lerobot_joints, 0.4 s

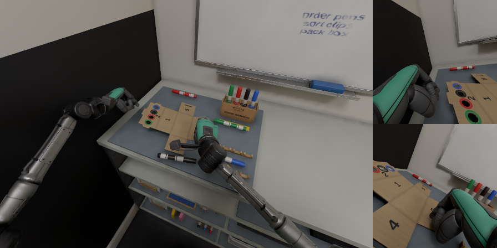R joints 22 18 -40 103 -28 -54 70, 580 -61 20, 53 14 -84, 84 -21 50, 0, tips 21 44 80, 17 48 124, 6 44 74, -10 40 66, -22 39 60. L joints 36 29 -18 84 57 -39 6, 674 180 89, 34 -52 -78, -91 3 -42, 0, tips 23 -46 82, 17 -52 126, 6 -44 76, -10 -40 67, -23 -38 63. Torso joints 235. Base. Head -2 36. Camera 144 -3 490, 72 -3 -69, -3 -100 0
{"right_j1.pos": 22.1, "right_j2.pos": 18.1, "right_j3.pos": -39.6, "right_j4.pos": 103.5, "right_j5.pos": -28.0, "right_j6.pos": -54.5, "right_j7.pos": 69.7, "right_grip.pos": 0, "right_thumb_x.pos": 21.0, "right_thumb_y.pos": 44.1, "right_thumb_z.pos": 80.3, "right_index_x.pos": 17.2, "right_index_y.pos": 47.7, "right_index_z.pos": 124.4, "right_middle_x.pos": 6.2, "right_middle_y.pos": 43.8, "right_middle_z.pos": 74.1, "right_ring_x.pos": -9.5, "right_ring_y.pos": 40.4, "right_ring_z.pos": 65.8, "right_little_x.pos": -22.2, "right_little_y.pos": 38.9, "right_little_z.pos": 59.7, "left_j1.pos": 36.1, "left_j2.pos": 28.7, "left_j3.pos": -17.9, "left_j4.pos": 83.7, "left_j5.pos": 57.1, "left_j6.pos": -38.5, "left_j7.pos": 6.4, "left_grip.pos": 0, "left_thumb_x.pos": 22.9, "left_thumb_y.pos": -46.2, "left_thumb_z.pos": 81.7, "left_index_x.pos": 16.8, "left_index_y.pos": -52.1, "left_index_z.pos": 125.7, "left_middle_x.pos": 6.1, "left_middle_y.pos": -43.8, "left_middle_z.pos": 76.5, "left_ring_x.pos": -10.0, "left_ring_y.pos": -40.0, "left_ring_z.pos": 67.4, "left_little_x.pos": -22.6, "left_little_y.pos": -38.0, "left_little_z.pos": 63.2, "t1.pos": 235.0, "forward.pos": 0.0, "left.pos": 0.0, "turn_left.pos": 0.0, "pan.pos": -2.0, "tilt.pos": 36.2}

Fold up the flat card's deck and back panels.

{"right_j1.pos": 22.1, "right_j2.pos": 17.9, "right_j3.pos": -39.8, "right_j4.pos": 102.3, "right_j5.pos": -27.9, "right_j6.pos": -54.2, "right_j7.pos": 69.9, "right_grip.pos": 0, "right_thumb_x.pos": 21.0, "right_thumb_y.pos": 44.4, "right_thumb_z.pos": 80.4, "right_index_x.pos": 16.2, "right_index_y.pos": 48.9, "right_index_z.pos": 124.5, "right_middle_x.pos": 6.0, "right_middle_y.pos": 43.6, "right_middle_z.pos": 74.2, "right_ring_x.pos": -9.6, "right_ring_y.pos": 40.2, "right_ring_z.pos": 66.3, "right_little_x.pos": -22.2, "right_little_y.pos": 38.9, "right_little_z.pos": 59.6, "left_j1.pos": 34.8, "left_j2.pos": 27.6, "left_j3.pos": -18.6, "left_j4.pos": 81.7, "left_j5.pos": 58.1, "left_j6.pos": -36.1, "left_j7.pos": 4.3, "left_grip.pos": 0, "left_thumb_x.pos": 20.8, "left_thumb_y.pos": -44.4, "left_thumb_z.pos": 80.3, "left_index_x.pos": 17.0, "left_index_y.pos": -48.2, "left_index_z.pos": 124.9, "left_middle_x.pos": 6.6, "left_middle_y.pos": -43.3, "left_middle_z.pos": 74.8, "left_ring_x.pos": -10.1, "left_ring_y.pos": -40.1, "left_ring_z.pos": 66.1, "left_little_x.pos": -22.5, "left_little_y.pos": -38.6, "left_little_z.pos": 59.8, "t1.pos": 234.6, "forward.pos": 0.0, "left.pos": 0.1, "turn_left.pos": 0.0, "pan.pos": -2.0, "tilt.pos": 36.2}
